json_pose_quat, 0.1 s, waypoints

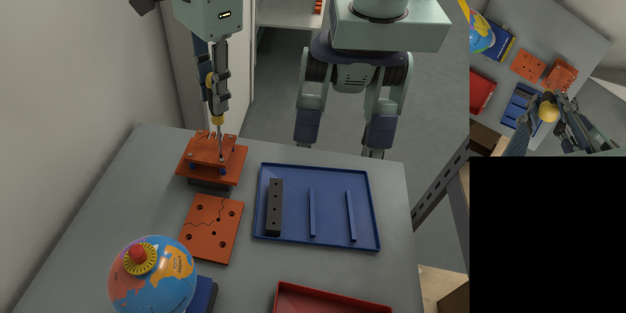R 489 -348 267, 0 -1 -100, -74 -67 1, 32. Base. Camera 902 -241 589, -65 -12 -75, -14 99 -3
{"arm": {"position": [0.489, -0.348, 0.267], "rotation": [0.005, 0.914, -0.407, 0.004], "gripper": 0.032}, "base": [0.000, 0.000, 0.000]}

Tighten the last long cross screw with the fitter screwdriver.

{"arm": {"position": [0.490, -0.345, 0.267], "rotation": [0.003, 0.997, -0.078, 0.005], "gripper": 0.023}}
